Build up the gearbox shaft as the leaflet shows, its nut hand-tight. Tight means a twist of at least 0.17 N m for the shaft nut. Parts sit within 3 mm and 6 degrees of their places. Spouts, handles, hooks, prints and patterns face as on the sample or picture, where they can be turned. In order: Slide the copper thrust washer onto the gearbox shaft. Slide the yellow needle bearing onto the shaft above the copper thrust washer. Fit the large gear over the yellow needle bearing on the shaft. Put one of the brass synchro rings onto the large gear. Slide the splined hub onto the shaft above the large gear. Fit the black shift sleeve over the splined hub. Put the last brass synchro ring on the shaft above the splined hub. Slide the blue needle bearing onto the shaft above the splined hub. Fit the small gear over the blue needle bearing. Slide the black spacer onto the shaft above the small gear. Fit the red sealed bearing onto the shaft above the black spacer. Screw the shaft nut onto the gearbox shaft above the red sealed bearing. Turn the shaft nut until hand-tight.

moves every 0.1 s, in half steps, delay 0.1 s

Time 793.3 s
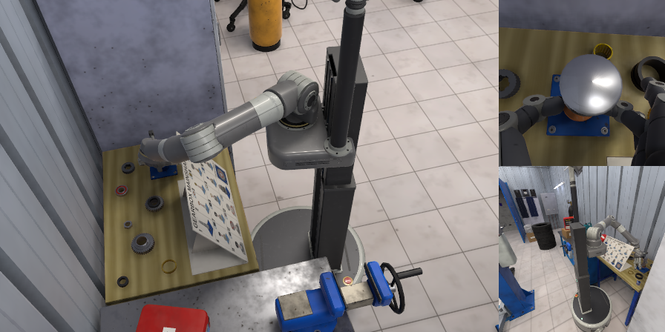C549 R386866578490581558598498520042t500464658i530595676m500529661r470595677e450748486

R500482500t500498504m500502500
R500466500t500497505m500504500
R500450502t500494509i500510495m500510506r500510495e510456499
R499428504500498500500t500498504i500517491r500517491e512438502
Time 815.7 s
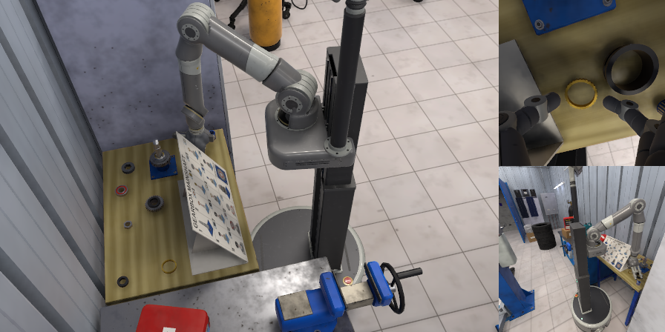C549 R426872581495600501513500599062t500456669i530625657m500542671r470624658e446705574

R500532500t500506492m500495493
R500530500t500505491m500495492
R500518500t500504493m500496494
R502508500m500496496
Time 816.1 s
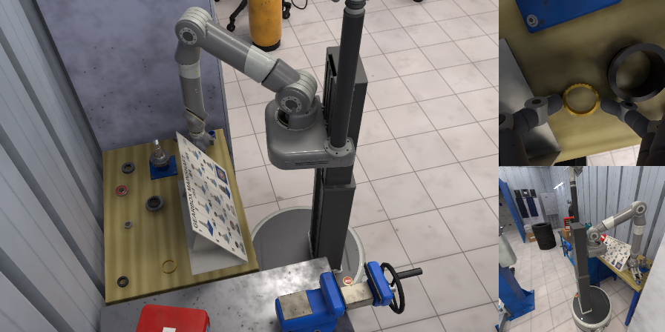C549 R426877581495600501513500599050t500462661i530625657m500535662r470624658e444710576

Rm500496498
Rt500501498m500496499
Rt500502499m500501500
Rt500500503i500499500m500497499
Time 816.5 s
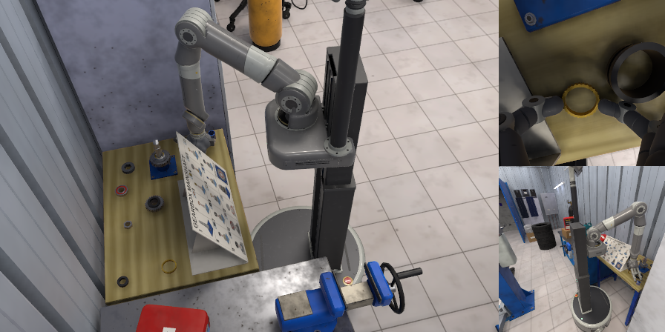C549 R426878581495600501513500599047t500463658i530625657m500533660r470624658e444711577

R500498500t500501504i500496503m500495498r500498501
R500496500t500501502i500494505m500493498r500497503
R500496500t500503499r500496503
R500496500i500495504r500499501
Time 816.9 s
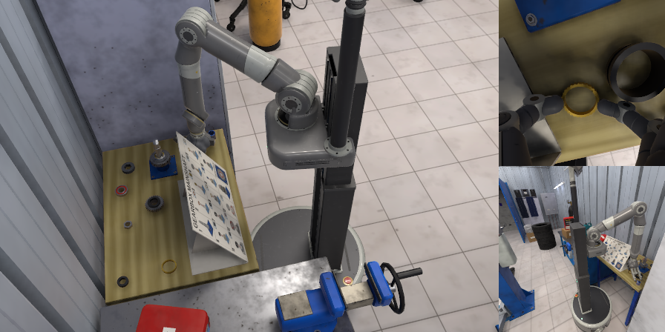C549 R426877581495600501513500599046t500462661i530620661m500531660r470619662e444710577

R500494500t500505497i500494505r500499500
Ri500493505m500494498r500500499
Rt500506497i500493505m500493498r500499501
Rt500506497i500494504m500491497r500493505
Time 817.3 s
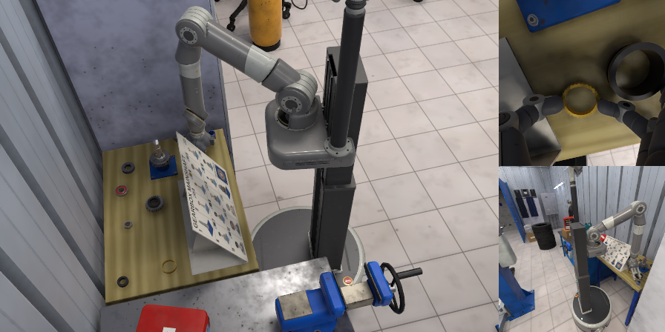C549 R426876581495600501513500599046t500462660i530613666m500532660r470617663e444710576

Rt500507497i500494504
Ri500493504m500489497r500497503
Rt500508497i500493504m500489496r500503498
Ri500493504m500488496r500505497
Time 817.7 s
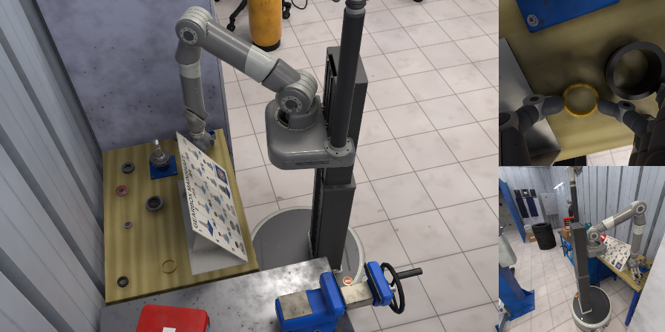C549 R426876581495600501514500599046t500463660i530607669m500532661r470610669e444709576

Rt500509496i500493504m500487495r500502499
Ri500493504m500486495r500499501
Rt500510496i500493504r500498501
Ri500493503m500485494r500498502
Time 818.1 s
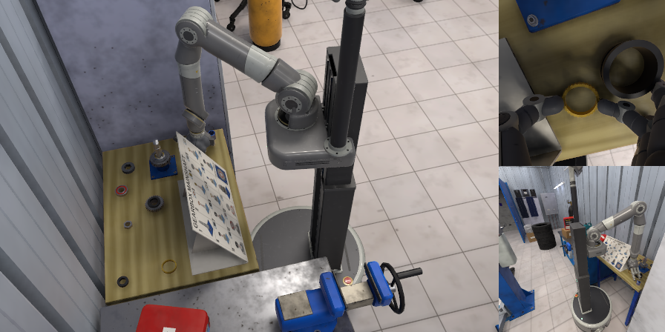C549 R426876581495600501514500599046t500463660i530601673m500532661r470610669e444709576

hold
Ri500495502r500496502
R500490500r500498501
R498474498
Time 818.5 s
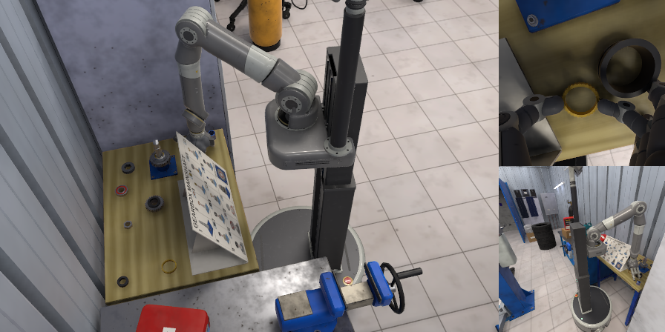C549 R426876581495600501514500599046t500463660i530597675m500532661r470604673e445709576

R486456502
R467440507
R447434512500502500500
R429434514
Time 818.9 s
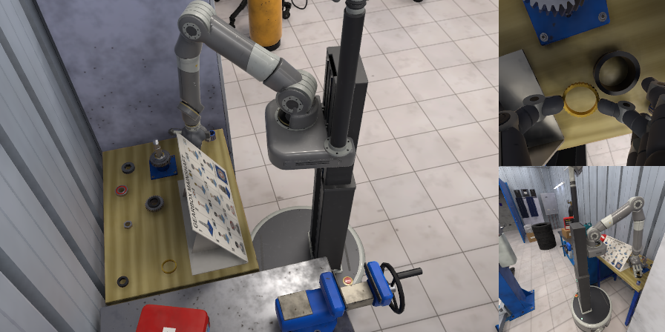C549 R420864582494600501514500599046t500463660i530595676m500532661r470603673e449700569

R427432513500502500500
R434424508
R449416499
R462408491500498502500
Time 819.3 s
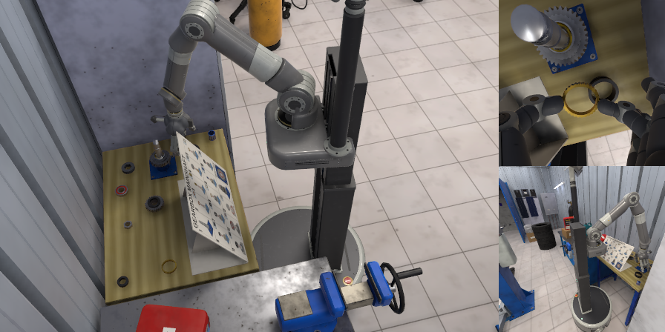C549 R405847584494600501515500599046t500463660i530595676m500532661r470603673e453692559

R460412488500496502500
R445422486
R433444486
R431468484500500498500
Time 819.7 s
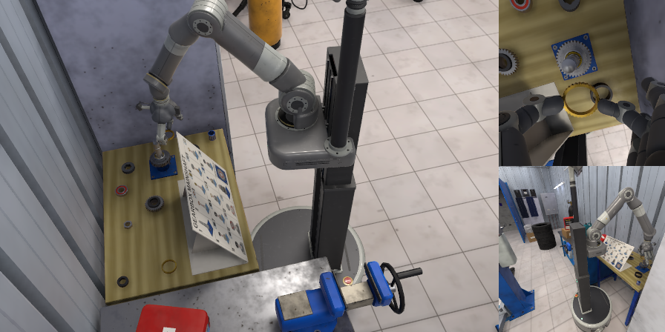C549 R394830581493600501514500599046t500463660i530595676m500532661r470603673e458687553

R445496486499500496500
R464522489
R483544494
R494558499
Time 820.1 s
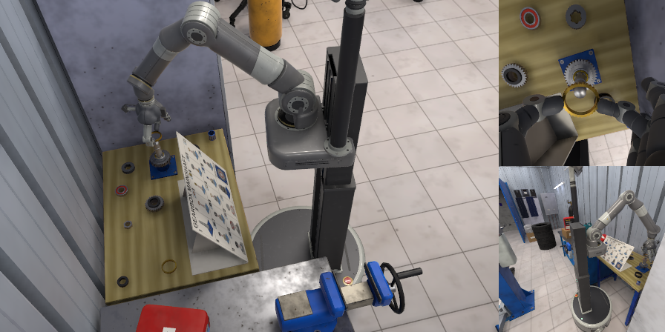C549 R386834578495600501514500599046t500463660i530595676m500532661r470603673e452693551

R498568500
R500576500t500510495i500499501m500486495
R502574500
R502562500e476536518
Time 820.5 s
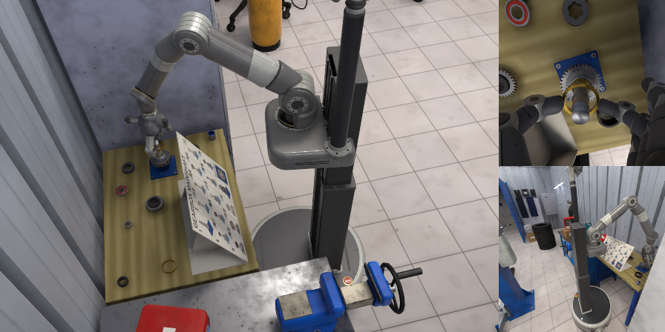C549 R385850578495600501514500599046t500463659i530595676m500532661r470603673e444702553

R500538500
hold
hold
R502500500
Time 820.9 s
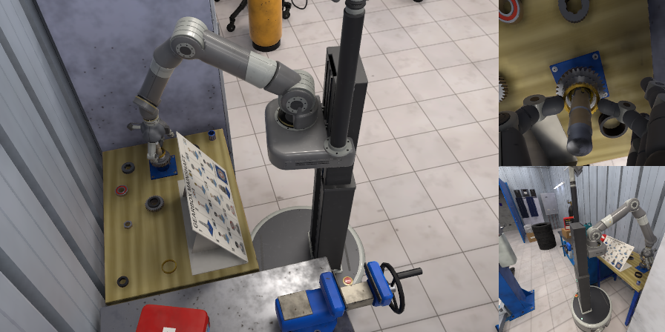C549 R385854578495600501514500599046t500463659i530594676m500533661r470603673e442705555

hold
hold
hold
hold
R500510500
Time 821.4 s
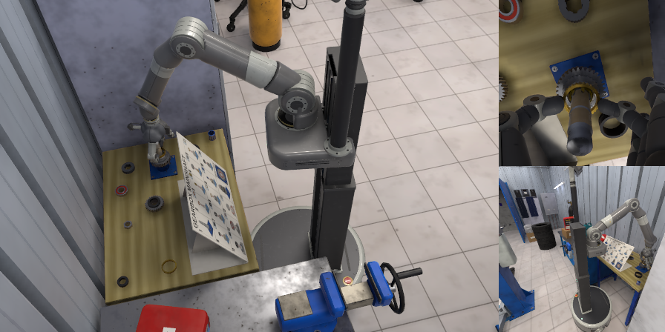C549 R385855578495600501514500599046t500463659i530594676m500533661r470603673e442705555

R498520500
R498520500
R500516500
hold
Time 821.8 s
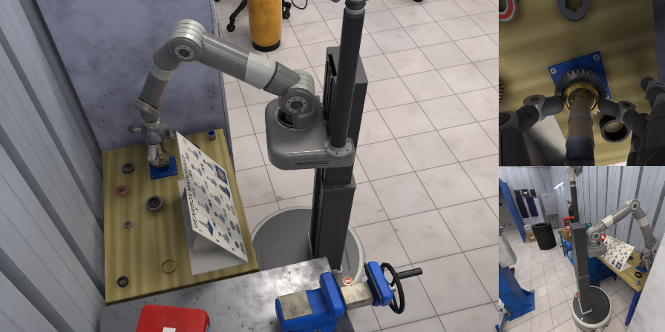C549 R385859578495600501514500599046t500463659i530594676m500533661r470603673e440708555

R500502500
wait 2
Rt500507497m500488496r500504498
R500498500t500502499m500496499r500501499
R500492500t500499501m500501500r500501500
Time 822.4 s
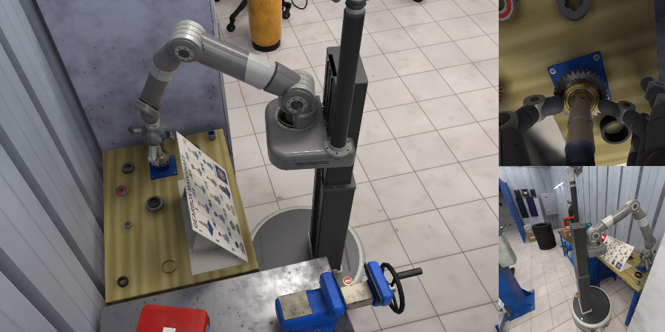C549 R385859578495600501514500599046t500463659i530594676m500532661r470604673e440708555

R500484500t500498503m500502500r500499501
R500468500t500496506m500504500
R496458501t500493511i500510495m500511511r500506497
R472460502500506502500t500490514i500519490m500512516r500512491
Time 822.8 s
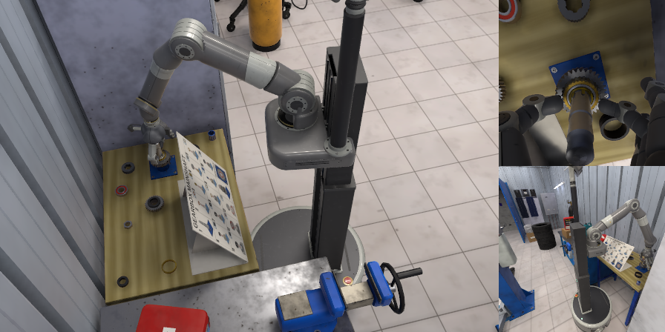C549 R385854578495600501514500599051t500460663i530594676m500535662r470604673e443704554

R444472504501510506500t500493511i500523486r500514490
R422496503501514510500t500496506r500509493
R409520501504516512500i500511491
R409538497504518514500i500508493r500506495
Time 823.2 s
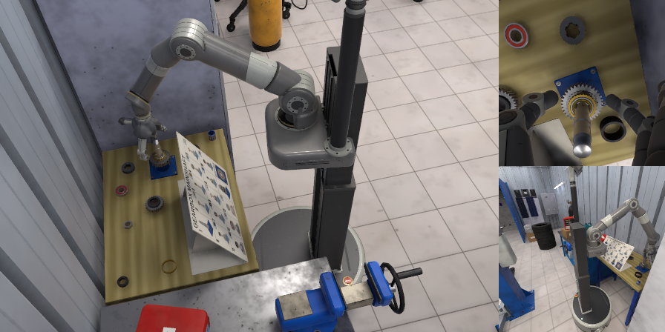C549 R372850579490599502522500598072t500451676i530617663m500546677r470616665e439710551

R412546493504518514500t500501499i500506495r500508493
R418556494504518514500
R427560499504516514500i500502498
R452558501504512512500r500502498
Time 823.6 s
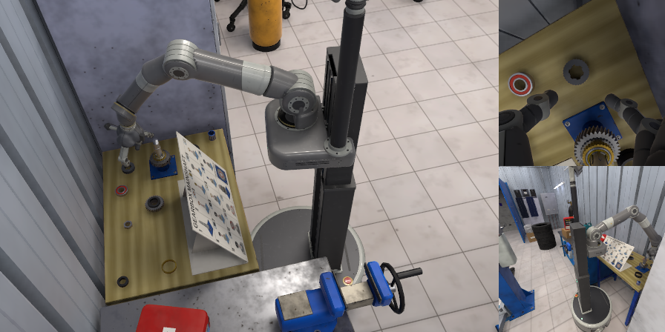C549 R353861578482598507535500594071t500452675i530624657m500546677r470623658e432727547

R476548501503506508500
R492528501t500499500
hold
hold
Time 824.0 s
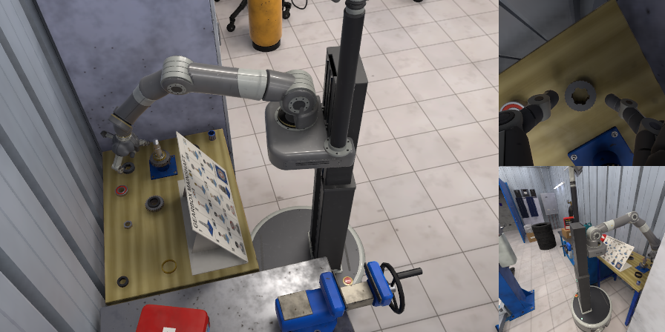C549 R348869578478597509539500592071t500452675i530624657m500546677r470624657e430734547

R500500500
R500504500t500504495m500496494
R498524500t500505493m500495493
R498544500t500505493m500495493
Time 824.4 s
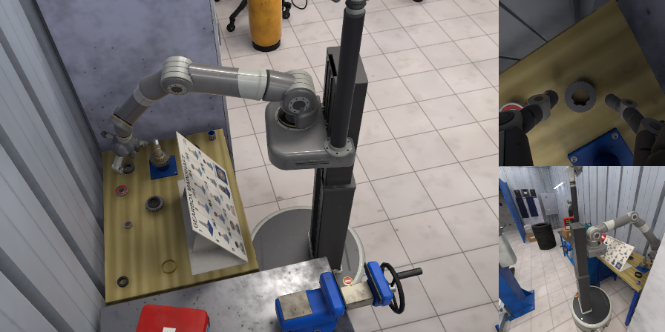C549 R348870578478597509539500592066t500454673i530624657m500543675r470624657e429735547

R500542500t500504492m500496492
R500526500t500504493m500496493
R502516502m500496493
R502512502t500502496m500496494
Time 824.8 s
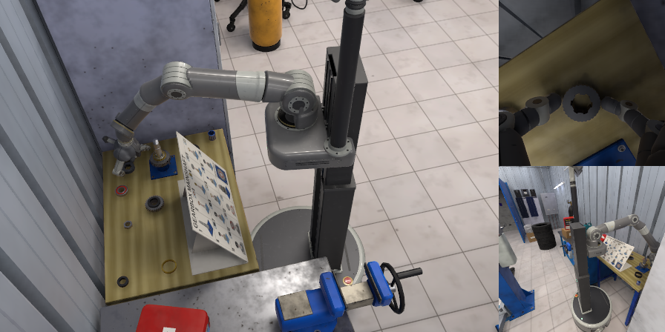C549 R347877578478597509538500592055t500459664i530624657m500537665r470624657e428740548

Rt500502497m500501500
Rt500502502i500500501m500497500
Rt500504505i500497503m500492499r500495505
Rt500507505i500493506m500485496r500493506
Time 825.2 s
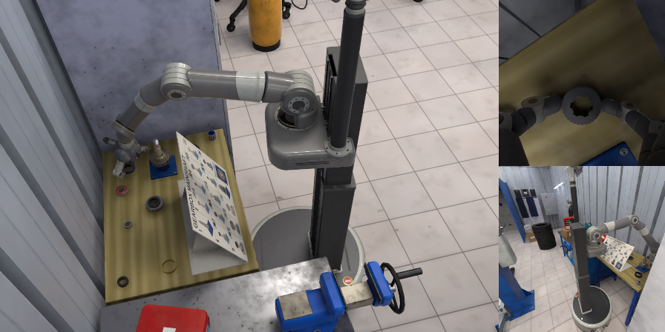C549 R347878578478597509539501592053t500460661i530625657m500537663r470624657e428740548

Rt500508502i500493506m500485495r500493506
Rt500509499i500492506m500485492r500491507
Rt500510496i500492506r500492506
Ri500492506m500487493r500492506
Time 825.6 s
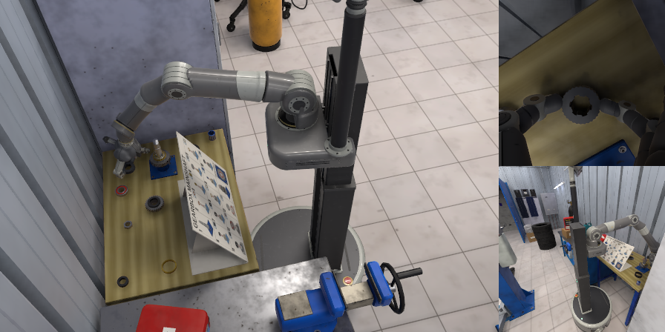C549 R347877578478597509538500592049t500460665i530616664m500533662r470616664e428740548

R500508500t500514494i500492505m500485493
R500492500t500521492i500492505m500475489r500494504
R502470498t500523490i500492505m500472486r500494504
R507438495498504502500t500523490i500492505m500469485r500496503
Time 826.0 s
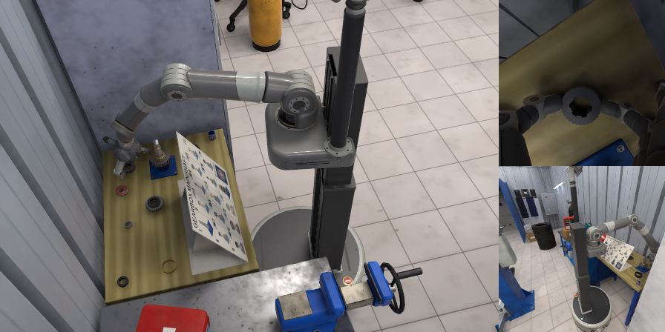C549 R347876579479597510539499592049t500461663i530607670m500533660r470610669e429738546

R520414497498508502500t500523487i500492505
R534400497498512500500t500522488i500494503r500503498
R546400499500514498500t500522489
R553402502500516498500
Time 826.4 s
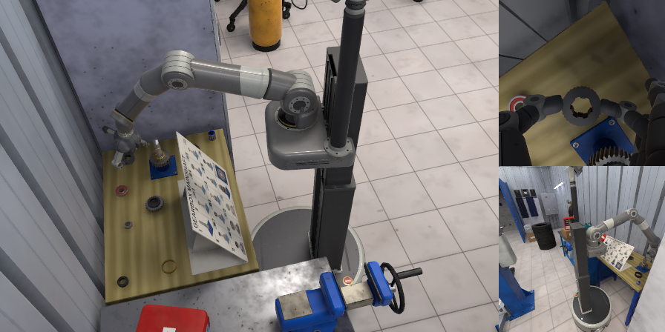C549 R353857578478597510545500589048t500463660i530598675m500534660r470608671e435719542

R559408505500518498500t500521491i500498501r500499500e548412483
R568414508500520498500
R576420507500520498500i500497501r500497501
R585432502502520498500r500495503
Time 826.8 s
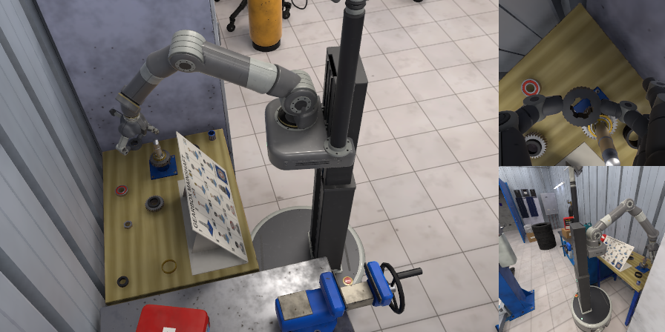C549 R367838579480597513557501582048t500463660i530596676m500534660r470606671e447700538

R589450497502520498500r500493504
R570484498500516498500
R546512499500510498500
R522518501
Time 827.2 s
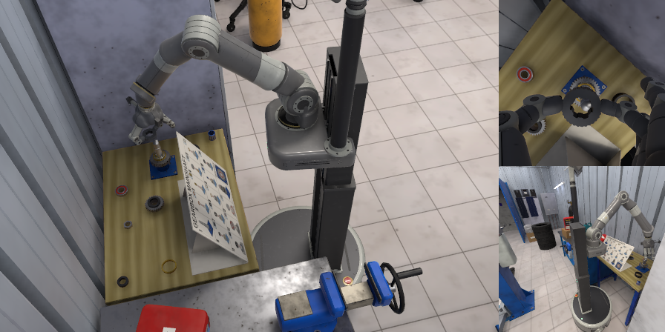C549 R383830579481597516567501574048t500463660i530594676m500534660r470600674e455691534

hold
hold
hold
hold
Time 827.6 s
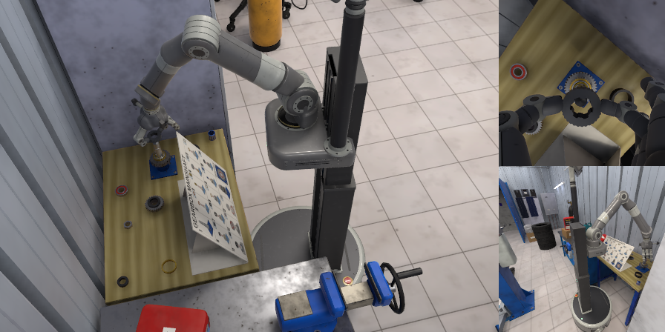C549 R385832579482597516567500574048t500463660i530594676m500534660r470599675e454692534

hold
R500498498
hold
hold
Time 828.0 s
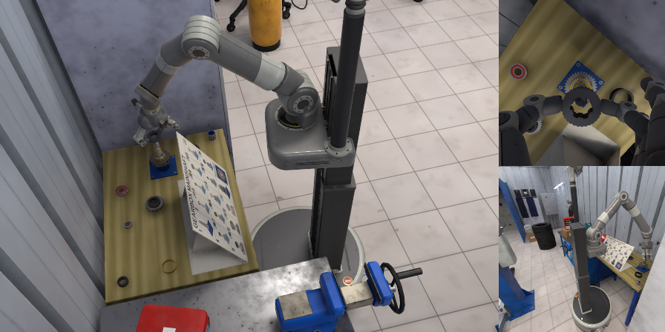C549 R385832578482597516567500574048t500463660i530594676m500534660r470599675e454692534

hold
R498516500500504500500
R496536501500506500500
R498550500
R500554502
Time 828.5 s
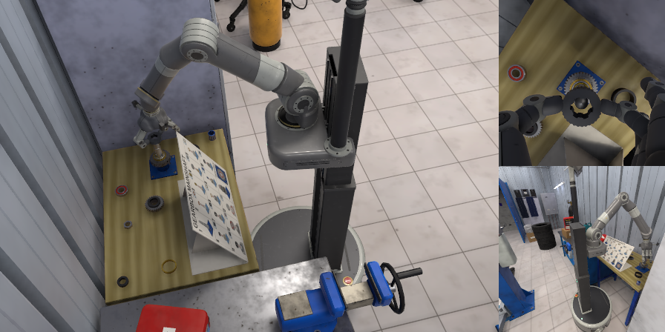C549 R384837578483597517569500572048t500463660i530594676m500534660r470599675e450696534

R502544502
R502532500
R500534500
R500544500
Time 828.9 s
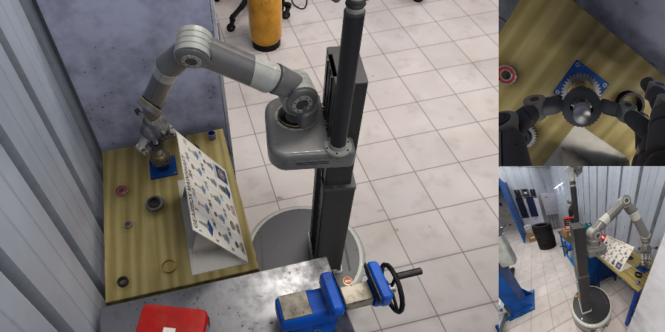C549 R384846579483597517569500572048t500463660i530594676m500534660r470599675e446701536

R500540500
R500528500
R500520500
R500518500
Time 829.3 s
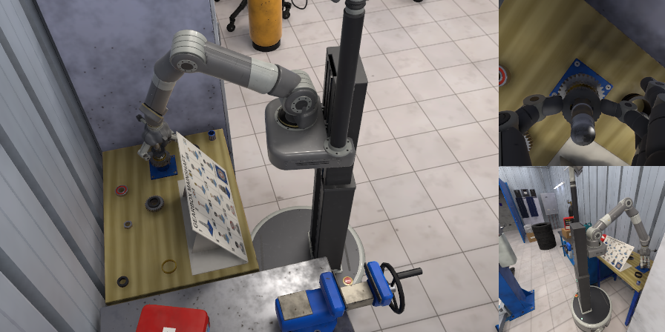C549 R384854579483597517569500572048t500463660i530594676m500534660r470599675e443705537

R500522500
R500522500
R500522500
R500520500
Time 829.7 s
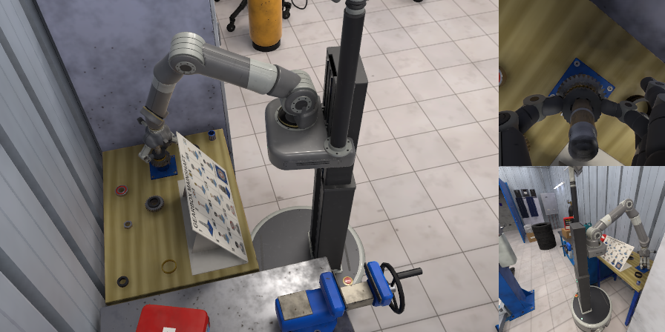C549 R384858579483597517569500572048t500463659i530594676m500534660r470599675e441708538

R500514500
R500514500t500520493m500468487r500499500
hold
hold
R500506500t500510497m500483495
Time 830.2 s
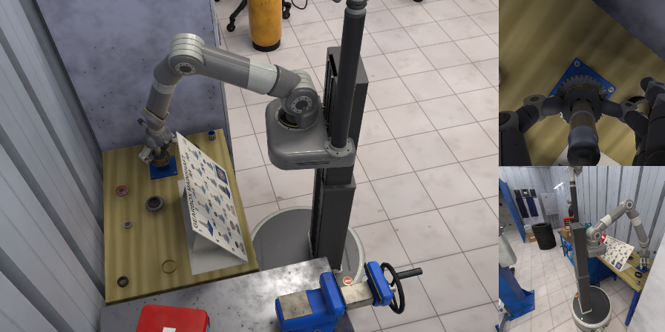C549 R384858579483597517569500572048t500463659i530594676m500534659r470598675e441708538

R500500500t500501500m500499501r500501500
R500494500t500499502m500500501
R500486500t500497505m500501503
R500468500t500497506m500502505
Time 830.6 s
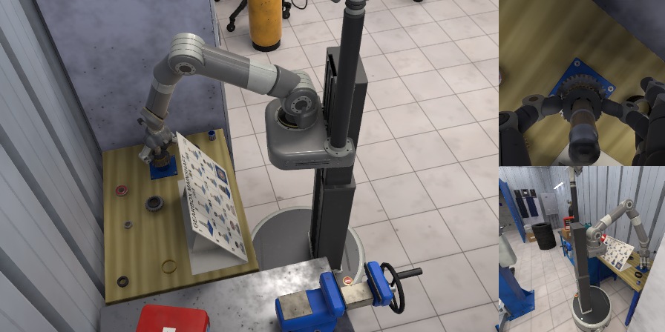C549 R384857579483597517569500572053t500461661i530594676m500537662r470599675e442707538

R500446502t500493511i500509496m500507513r500507496
R497422507503498504500t500486513i500519490m500514515r500514491
R494406515507498507500t500485510i500523486m500513511r500519487
R502400526511496508500i500519487m500511505r500517487
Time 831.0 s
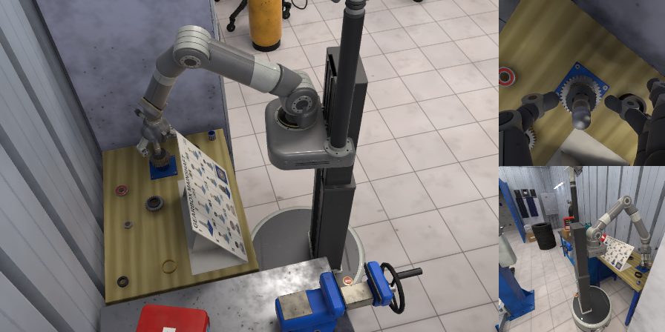C549 R383841580480596519569500573078t500449674i530610669m500550677r470611668e449697534

R513406536514496510500i500512491r500513490
R541430547516498510500t500498500i500508493r500508494
R568458553515500508500i500505496
R584494550515502508500i500502498r500502499
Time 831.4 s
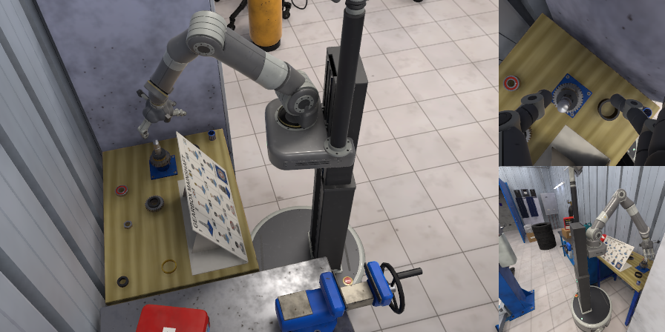C549 R392825590472592528567497574089t500442676i530621660m500555678r470624657e461685533

R586526546513504506500i500505496
R572558536513506504500i500503497
R554582522513506504500r500501499
R544596510513506504500e431560514
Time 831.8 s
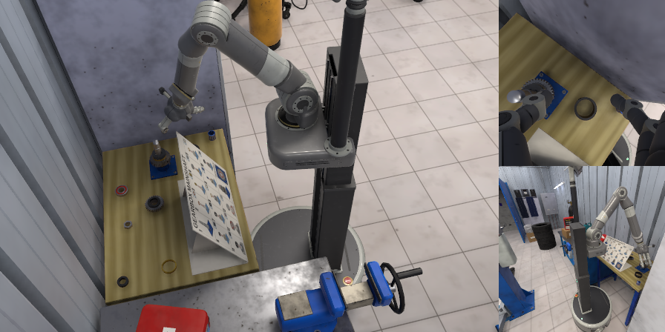C549 R407836598469587538570493571089t500443676i530624657m500555678r470623658e458687540

R539600502511506504500e426576509
R536602499509502505500e427584513
R536598499507500505500r500502498e434588516
R526580498e449578513
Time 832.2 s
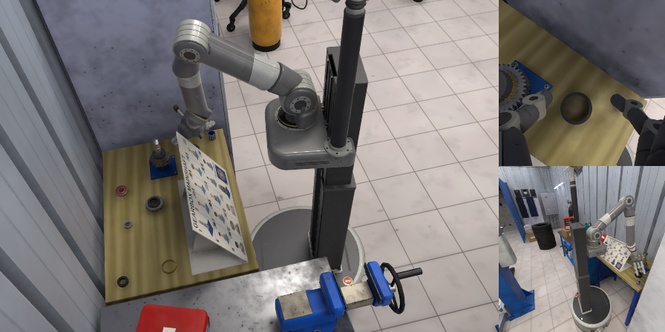C549 R415858599467583545572491569089t500443676i530625657m500555678r470623658e443705543

R516560498503500504500
R508532499
R502510500500500500500
hold
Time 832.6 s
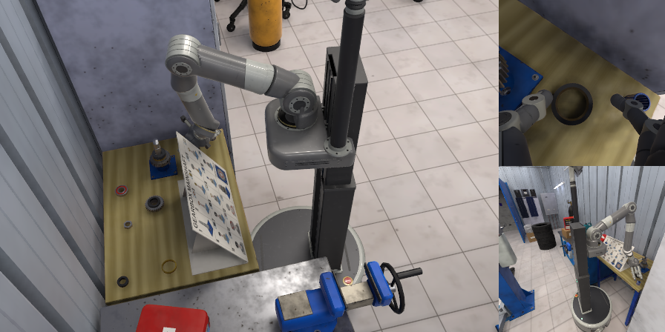C549 R417866598466582546572491569089t500443676i530625657m500555678r470623659e438713544

hold
R500482500
R500466500498498502500
R497476496493494507500
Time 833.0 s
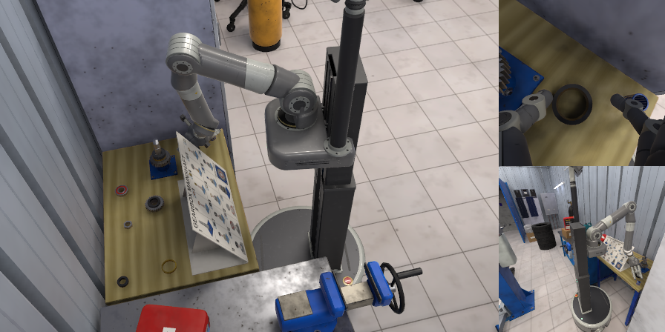C549 R417862598465582545571492570089t500443676i530625657m500555678r470623659e440709545

R493500491489492510500
R492520489491492507500
R498528488
R501520492498498502500
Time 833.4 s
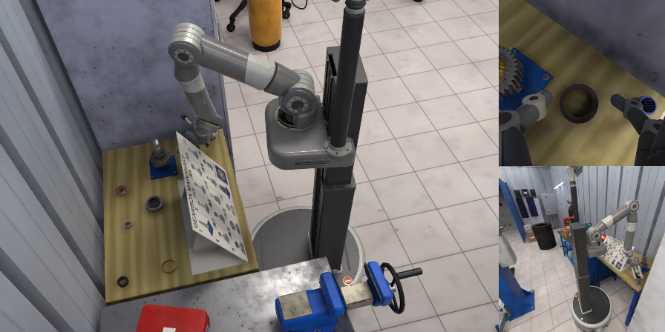C549 R416865596460583539568499573089t500443676i530625657m500555678r470623659e439710553

hold
R500500502
hold
R500502500t500504500m500496500r500502498
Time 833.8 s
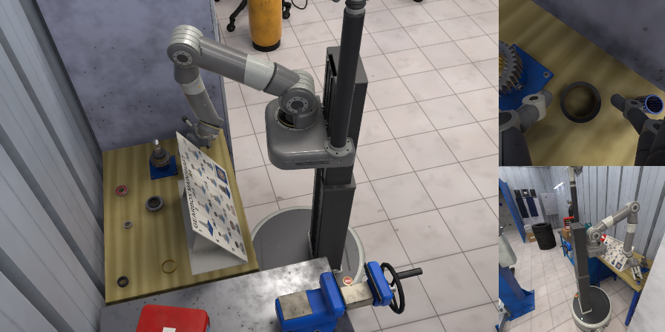C549 R416866596459583538568500573089t500443676i530625657m500555678r470623659e439711554

R500516500t500505500m500495500
R500532500m500495500
R500532500t500505500m500495500
R502524500t500505500m500495500
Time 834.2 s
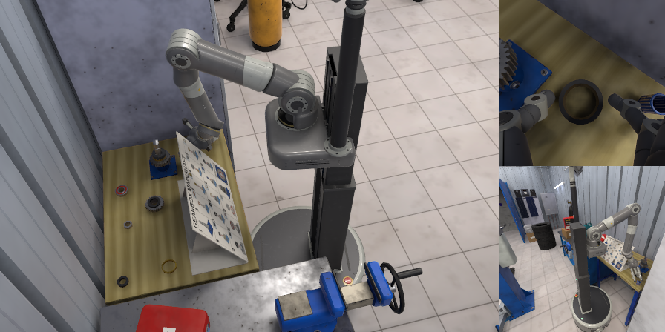C549 R416871596459583538568500573080t500447676i530625657m500550678r470622660e436717554

R502516500t500505499m500495498
R500508500t500505497m500495496
Rt500505494m500494492
Rt500503496m500495492
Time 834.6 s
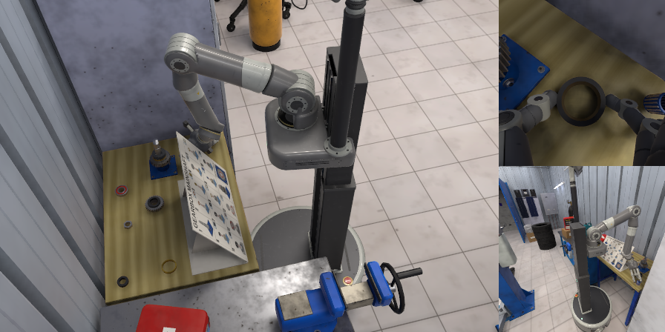C549 R416874596459583538568500573068t500453674i530625657m500544674r470622660e435719555

Rt500502501i500499501m500496501
Rt500508501i500494505m500488502r500499500
Rt500514501i500493506m500481501r500496503
Rt500516499i500493506m500478497r500493506
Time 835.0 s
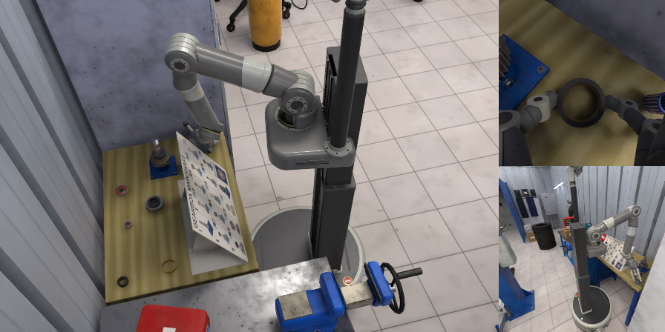C549 R416873596459583538568500573065t500453674i530621660m500542674r470618663e435719555

Rt500516497i500492506m500479495r500494505
Ri500492506r500495503
R500500500i500492506r500495503
R500486500i500492505
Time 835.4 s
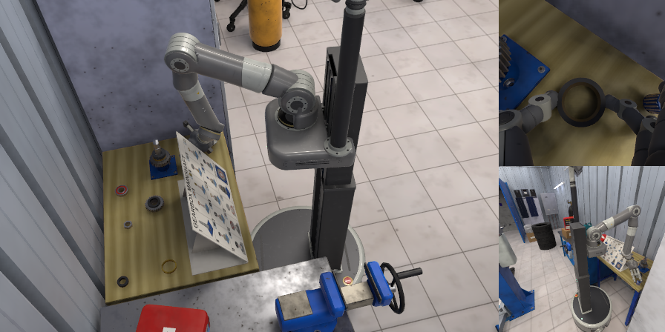C549 R416873596459583538568500573064t500454674i530612667m500542674r470610669e435719555

R498468500500498500500i500492505r500499501
R492440499498494498500i500492505r500502499e532438497
R486418498498486498500i500492505e549416501
R477408493498476498500e560408511
